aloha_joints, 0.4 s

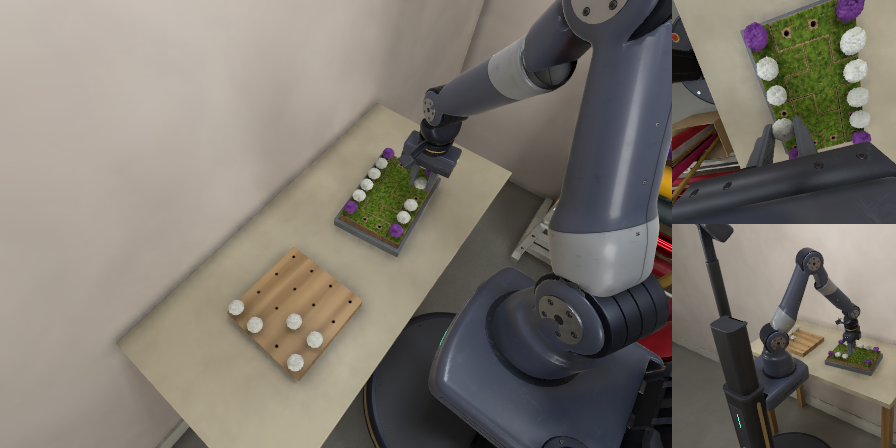R joints 29 38 103 1 38 52, 399 -187 113, 0 1 -100, 99 13 0, 28. Torso joints 540. Base. Camera 228 332 770, 33 -40 -86, -78 -63 -1
[0.510, 0.670, 1.804, 0.018, 0.669, 0.914, 0.26, 0.540, 0.000, 0.000, 0.000]

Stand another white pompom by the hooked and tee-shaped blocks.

[0.513, 0.700, 1.806, 0.007, 0.631, 0.919, 0.17, 0.540, 0.000, 0.000, 0.000]
